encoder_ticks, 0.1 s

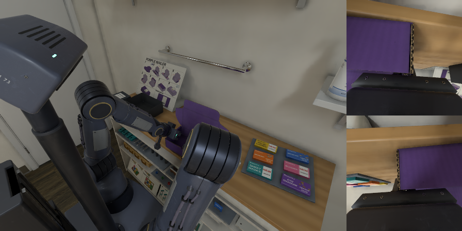R joints -34 21 -6 129 -110 30 118, 469 -81 809, 74 6 -66, -8 100 0, 10. L joints -79 37 -70 131 11 -6 11, 470 140 809, 73 6 -68, -8 100 0, 9. Torso joints 321. Base. Camera -38 -356 1433, 57 59 -58, 70 -71 -3
1664,2292,1976,3518,792,2395,3387,10,1154,2473,1255,3536,2168,1980,2176,9,321,0,0,2048

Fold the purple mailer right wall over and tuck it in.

1670,2311,1979,3522,760,2405,3429,8,1153,2466,1256,3541,2163,1966,2172,4,320,0,0,2048
